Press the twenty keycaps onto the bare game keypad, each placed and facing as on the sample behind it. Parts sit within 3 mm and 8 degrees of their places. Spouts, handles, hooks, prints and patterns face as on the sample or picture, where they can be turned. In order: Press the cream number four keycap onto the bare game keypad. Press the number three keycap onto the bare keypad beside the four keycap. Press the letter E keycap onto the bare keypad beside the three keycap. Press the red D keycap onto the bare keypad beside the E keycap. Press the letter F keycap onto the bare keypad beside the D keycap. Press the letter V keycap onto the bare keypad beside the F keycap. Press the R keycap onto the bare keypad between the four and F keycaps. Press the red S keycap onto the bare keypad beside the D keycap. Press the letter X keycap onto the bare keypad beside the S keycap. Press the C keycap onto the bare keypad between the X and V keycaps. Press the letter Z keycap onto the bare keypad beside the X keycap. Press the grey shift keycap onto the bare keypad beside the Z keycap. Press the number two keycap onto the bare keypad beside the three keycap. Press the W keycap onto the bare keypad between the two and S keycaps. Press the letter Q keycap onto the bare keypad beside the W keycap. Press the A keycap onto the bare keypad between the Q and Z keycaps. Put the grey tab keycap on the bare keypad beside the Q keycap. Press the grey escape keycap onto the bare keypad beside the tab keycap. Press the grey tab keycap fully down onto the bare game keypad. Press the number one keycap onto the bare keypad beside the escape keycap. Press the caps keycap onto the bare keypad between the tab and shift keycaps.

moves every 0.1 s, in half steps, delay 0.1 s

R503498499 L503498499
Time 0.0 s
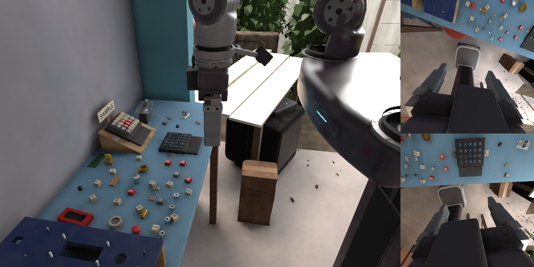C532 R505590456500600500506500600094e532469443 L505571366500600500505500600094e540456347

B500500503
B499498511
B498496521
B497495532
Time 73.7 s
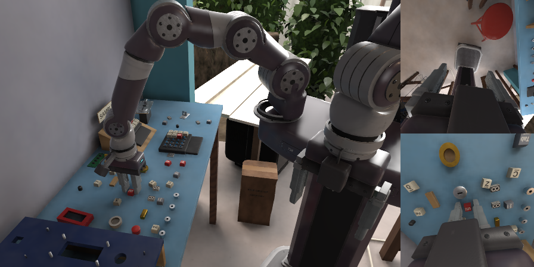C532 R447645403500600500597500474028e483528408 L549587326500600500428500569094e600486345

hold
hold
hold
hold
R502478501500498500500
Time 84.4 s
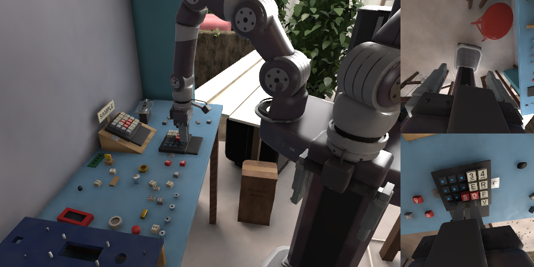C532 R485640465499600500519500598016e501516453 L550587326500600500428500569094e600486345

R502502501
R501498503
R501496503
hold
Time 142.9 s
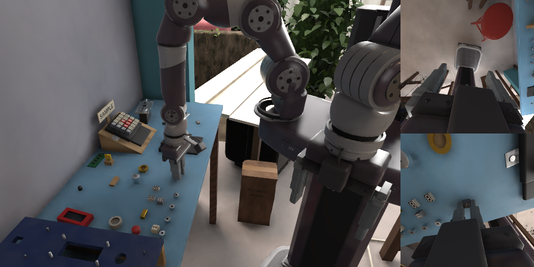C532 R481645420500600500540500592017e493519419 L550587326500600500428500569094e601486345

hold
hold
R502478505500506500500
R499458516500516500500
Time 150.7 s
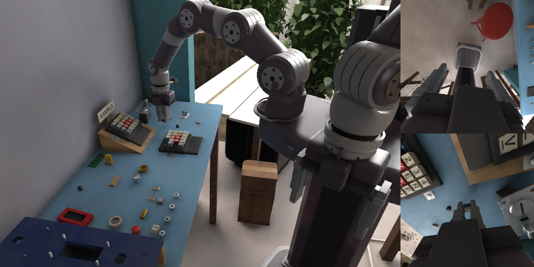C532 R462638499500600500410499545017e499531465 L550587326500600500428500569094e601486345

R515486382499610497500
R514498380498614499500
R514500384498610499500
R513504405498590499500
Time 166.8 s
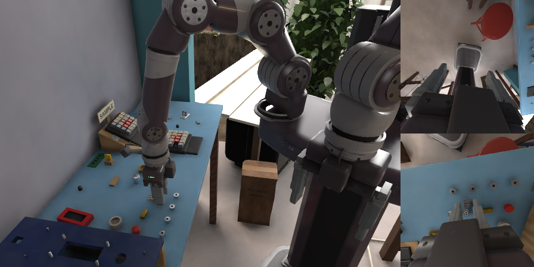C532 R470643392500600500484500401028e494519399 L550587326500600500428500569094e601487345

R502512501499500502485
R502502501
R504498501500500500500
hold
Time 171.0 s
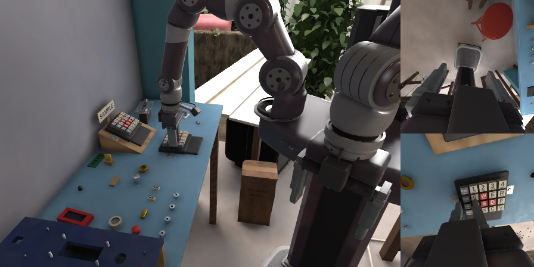C532 R476638457500600500519500598021e499516445 L550587326500600500428500569094e601487345

hold
hold
R502496501500500500506
R502492501
R502488501
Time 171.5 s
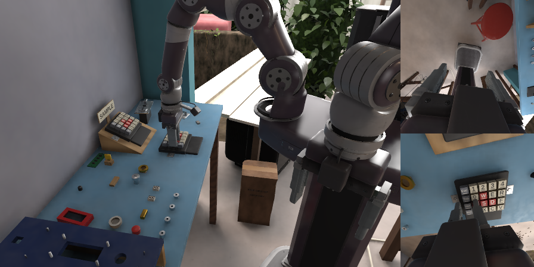C532 R476638457500600500519500598027e499516445 L550587326500600500428500569094e601487345

R501490498
hold
hold
R502498501
R502498501500500500479
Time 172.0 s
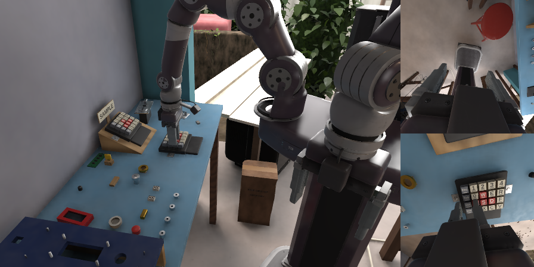C532 R476637457500600500519500598027e500515444 L550587326500600500428500569094e601487345

R504500499
R507502498
R506502500
R504504499
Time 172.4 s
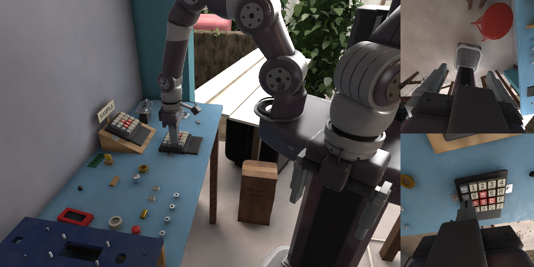C532 R477637457500600500519500598003e500515444 L550587326500600500428500569094e601487345

R503512499
R501520498
R502520501
R502522501500500500500
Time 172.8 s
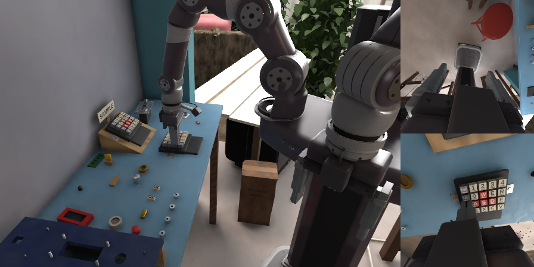C532 R477638457500600500519500598003e499516445 L550587326500600500428500569094e601487345

hold
hold
hold
hold
R499492502
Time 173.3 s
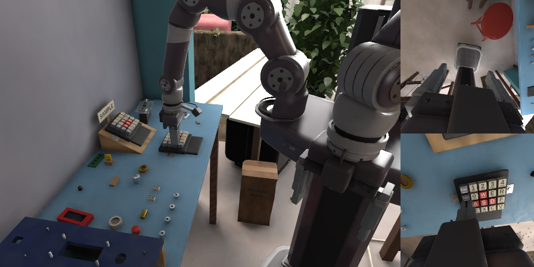C532 R477638457500600500519500598003e499517445 L550587326500600500428500569094e601487345

R497458508498500499540
R487424519500500500540
R484408528500500500540
R482410534500500500540
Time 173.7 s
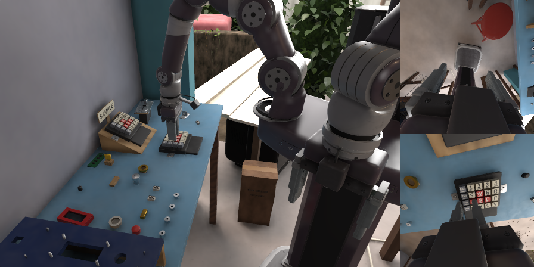C532 R475631460500600500519500598039e503511444 L549587326500600500428501569094e601487345

R476424538500498500540
R478456533500498500516
R485484525
R494498513
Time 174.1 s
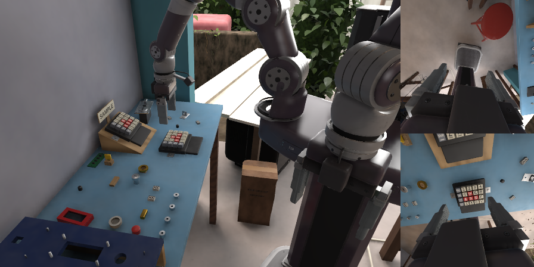C532 R471615467500600500518500598094e508504444 L550587326500600500428500569094e601487345

hold
hold
R503498499
hold
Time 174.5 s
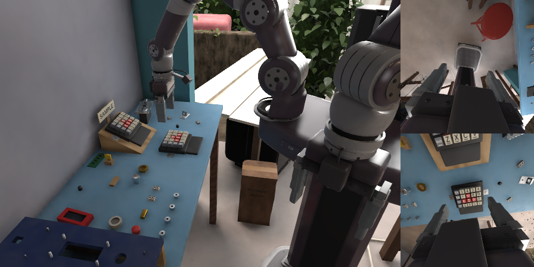C532 R470615469500600500518500598094e508505445 L550587326500600500428500569094e601487345

hold
hold
hold
hold
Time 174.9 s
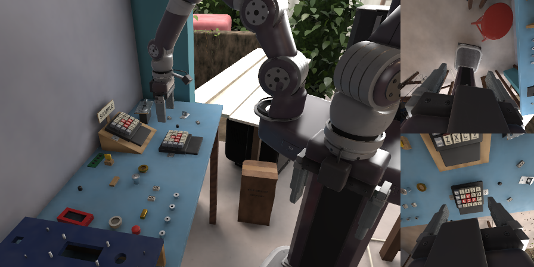C532 R469615469500600500518500598094e508505445 L550587326500600500428500569094e601487345

hold
hold
hold
hold
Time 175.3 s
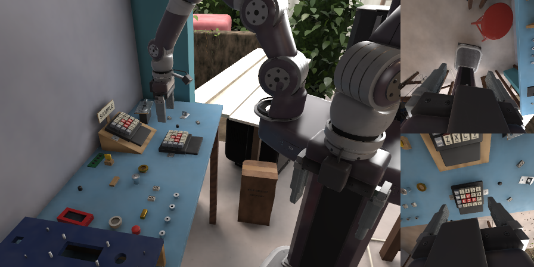C532 R470615469500600500518500598094e508505445 L550587326500600500428500569094e601487345

done
